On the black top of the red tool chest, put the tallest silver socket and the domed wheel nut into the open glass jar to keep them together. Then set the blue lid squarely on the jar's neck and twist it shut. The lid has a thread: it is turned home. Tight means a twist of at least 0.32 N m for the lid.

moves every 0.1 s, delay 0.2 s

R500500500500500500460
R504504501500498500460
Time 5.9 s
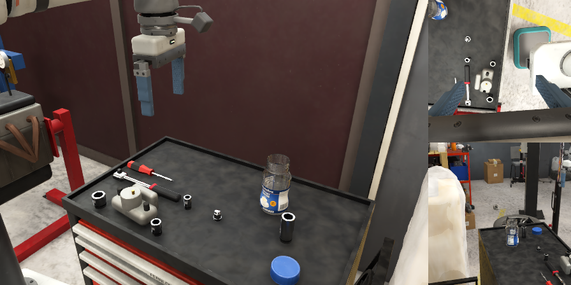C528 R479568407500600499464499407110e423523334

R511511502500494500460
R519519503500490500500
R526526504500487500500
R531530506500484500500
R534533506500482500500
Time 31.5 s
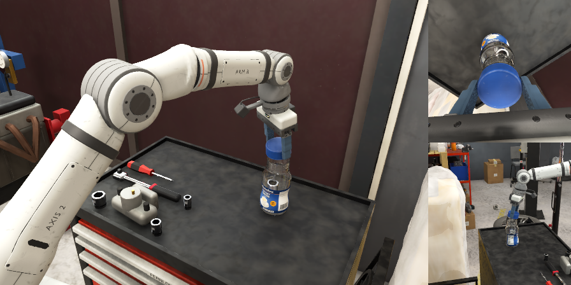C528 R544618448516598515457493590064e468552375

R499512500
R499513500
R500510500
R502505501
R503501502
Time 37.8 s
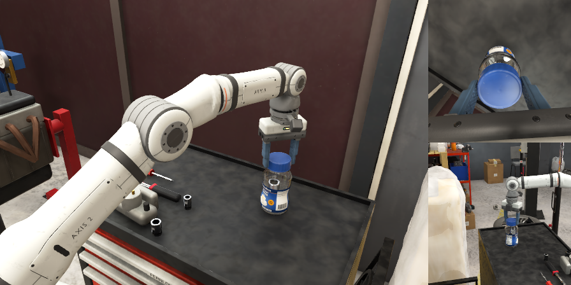C528 R546629449500600500403500476064e478570386

R504523503500504500500
R504526503500504500500
R504529503500505500500
R504531504500505500500
R504531504500505500500
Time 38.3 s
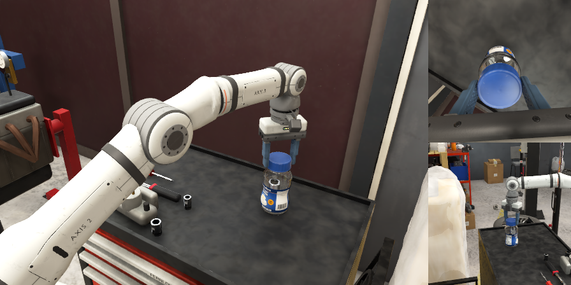C528 R546629450500600500402500481064e479572386

R504531504500506500500
R504531503500505500500
R504531503500504500500
hold
hold
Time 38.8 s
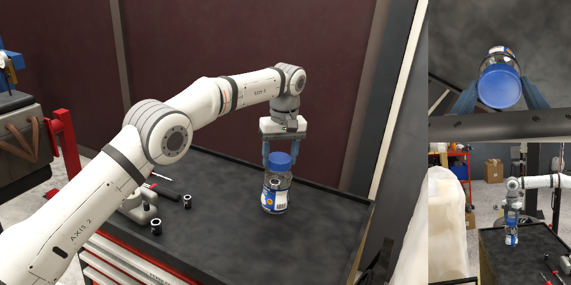C528 R546629450500600500401500488064e479572386

R502517501
R500505500
R499502499
hold
hold
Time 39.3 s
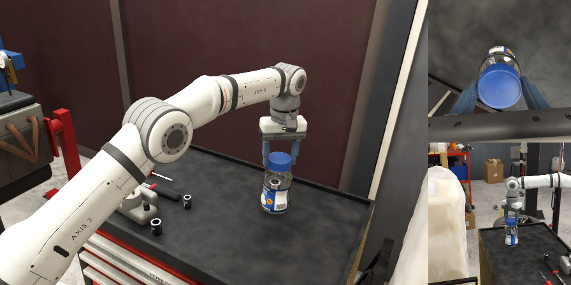C528 R546629450500600500400500490064e478570385

hold
R500501501500500500530
hold
hold
hold
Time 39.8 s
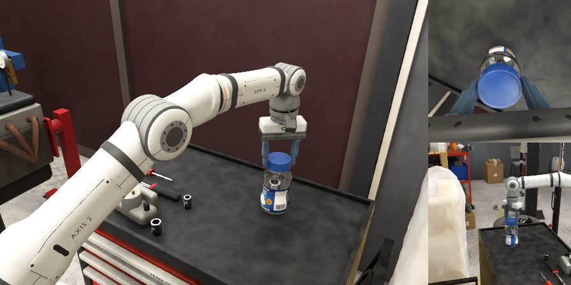C528 R546629449500600500400500491065e478570385

hold
hold
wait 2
R500499499
R500492499
R500483500
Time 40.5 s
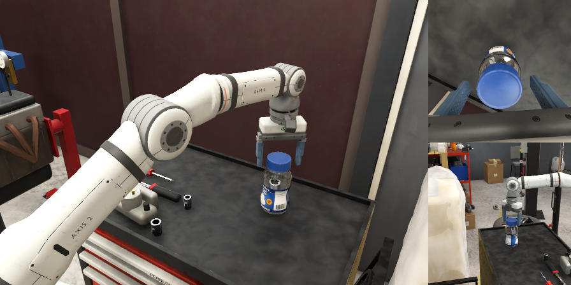C528 R546629450500600500400500491094e478570385

R499473500
R498467498
R495464495
R491465491
R488470489
